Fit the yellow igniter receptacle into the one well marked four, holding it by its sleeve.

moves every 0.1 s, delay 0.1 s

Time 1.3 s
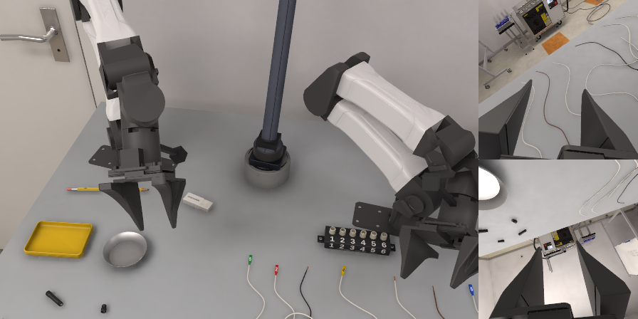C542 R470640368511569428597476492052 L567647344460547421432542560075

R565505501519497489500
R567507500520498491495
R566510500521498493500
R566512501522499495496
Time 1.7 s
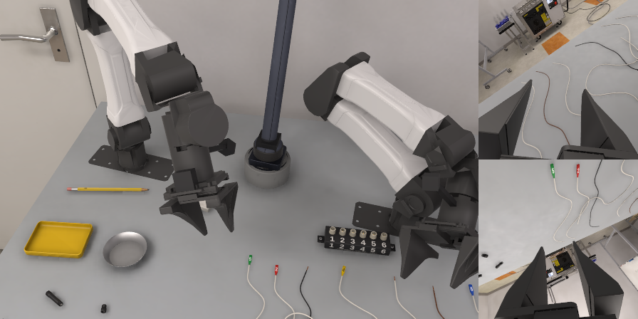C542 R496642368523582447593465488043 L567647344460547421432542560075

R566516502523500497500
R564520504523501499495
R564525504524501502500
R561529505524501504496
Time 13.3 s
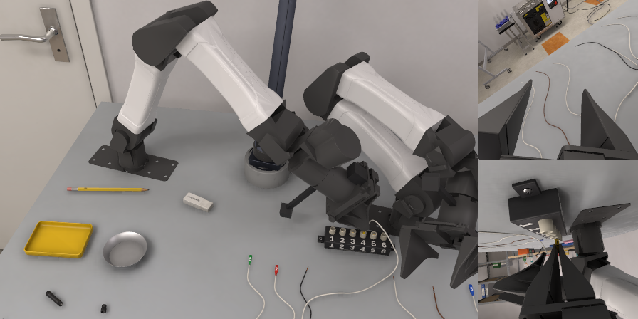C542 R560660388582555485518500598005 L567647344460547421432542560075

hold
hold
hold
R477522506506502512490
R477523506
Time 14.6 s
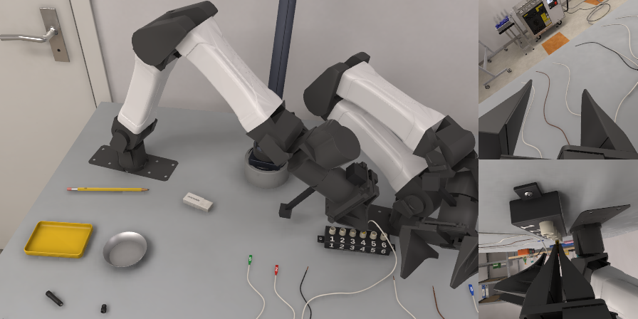C542 R559662389581557486518499598004 L567647344460547421432542560075

R371640562531504562500
R356647568534505568500
R352648569534505569500
hold
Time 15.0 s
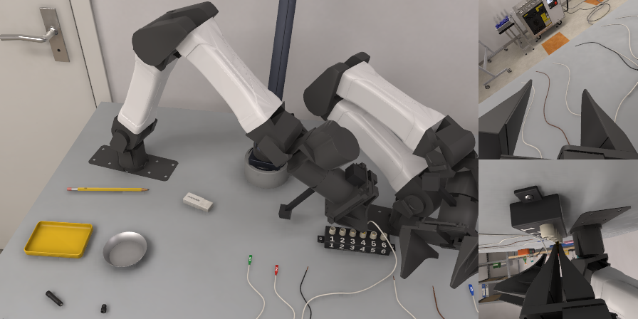C542 R559664390581558487517498598004 L567647344460547421432542560075

hold
hold
R500500500500500500500
hold
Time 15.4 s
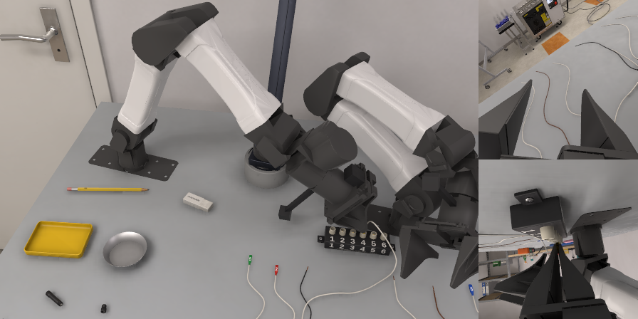C542 R558665390581557487517498599004 L567647344460547421432542560075

hold
hold
hold
R489526507507500514508 L500500500
R486534508510501521500
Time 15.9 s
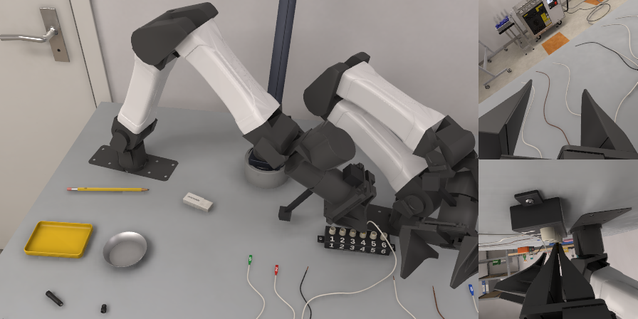C542 R560661389584553485517501599004 L567647344460547421432542560075

R485535508510501523500
R484535509508500523500
R484534509506500523500
R484533509505500523500
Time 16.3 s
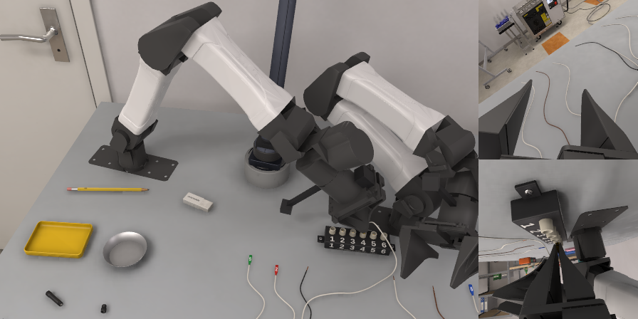C542 R560662389575565489517497598005 L567647344460547421432542560075

R484533509505500519500
R484532509
hold
hold
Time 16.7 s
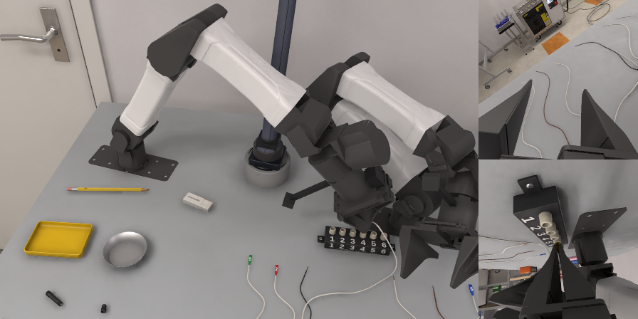C542 R560662389568573489518498598005 L567647344460547421432542560075

R479537509505500514490
R470545509506501518500
R449564515509502527500
R426586523513503538500
R403604533517503547500
R381620543521503557500
R362631557526503565500
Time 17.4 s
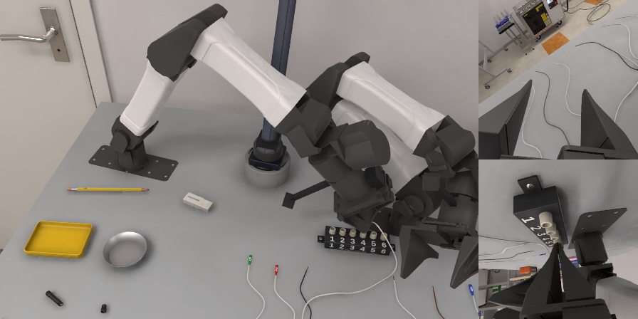C542 R559664389566574490518497598004 L567647344460547421432542560075

R348637568530502572500
R345637569531502573500
R344632568
R345631568
R345631568530502573500
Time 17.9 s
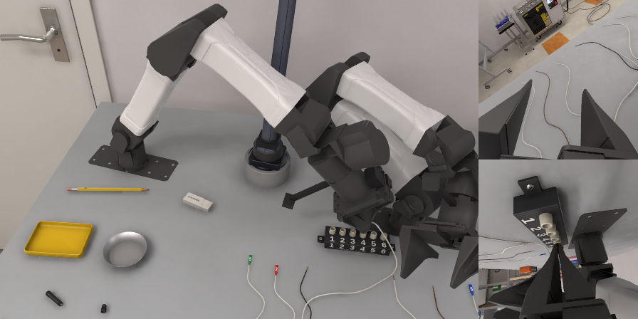C542 R559666390566575491517496598004 L567647344460547421432542560075

R345631568
hold
R500500501500500500500
hold
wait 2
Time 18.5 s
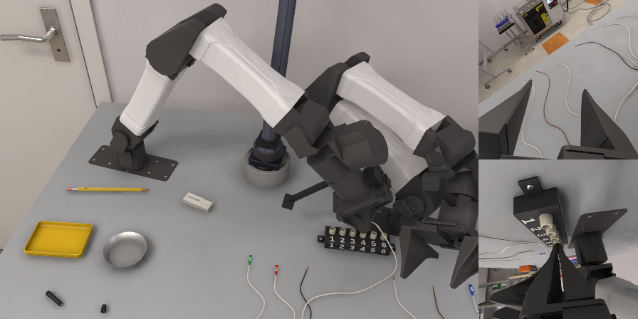C542 R560662388569571489518499598004 L567647344460547421432542560075

hold
R500506503501499502500
R507496499500499498500
R512489497498499495500
R516482497497499493500
R516481496497499492500
hold
R517481497
hold
R515483497498499493514
R505498501500499498500
R495514506502500504500
R493517507503500505500
R492514505
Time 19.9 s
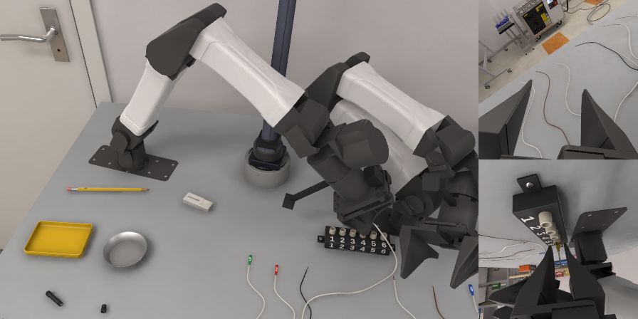C542 R560662389569571489517498598018 L567647344460547421432542560075

R488505505502500503500
R482493506502500501512
R474470506501499495500
R471448505499500488500
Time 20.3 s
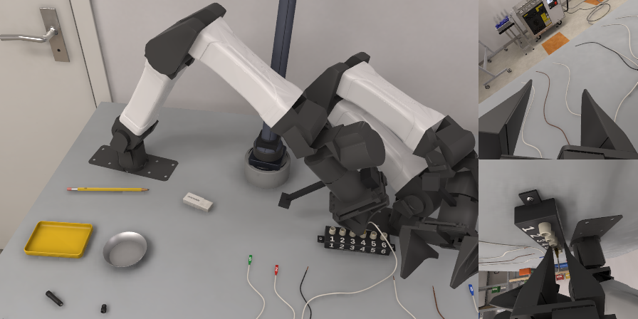C542 R558663389568573489518498598018 L567647344460547421432542560075

R474446505498500486500
R485456503498499487500
R492477502500499492500
R495492502
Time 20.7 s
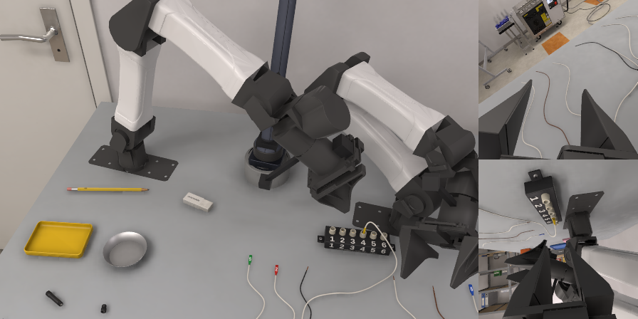C542 R549645390578561488517497599030 L567647344460547421432542560075

hold
hold
hold
hold
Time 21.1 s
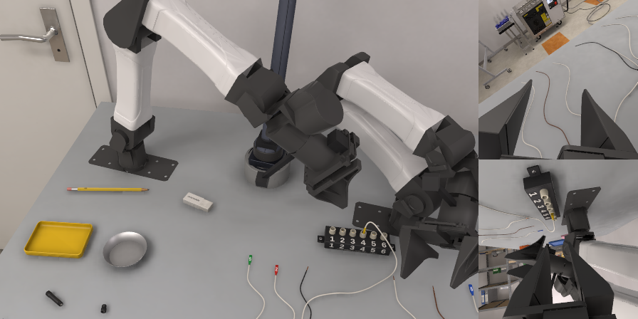C542 R548644391579560489517497599030 L567647344460547421432542560075

hold
hold
hold
hold
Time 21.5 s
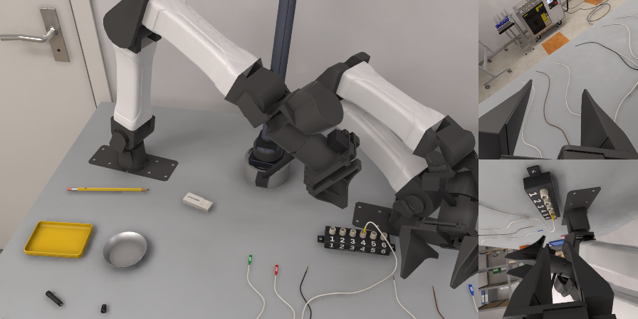C542 R548644391579560489517497599030 L567647344460547421432542560075

hold
hold
hold
hold
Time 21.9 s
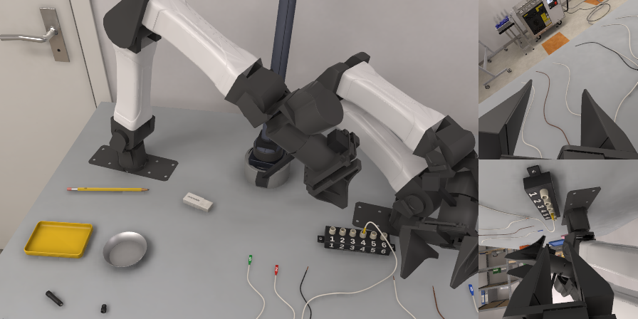C542 R548644391579560489517497599030 L567647344460547421432542560075

done
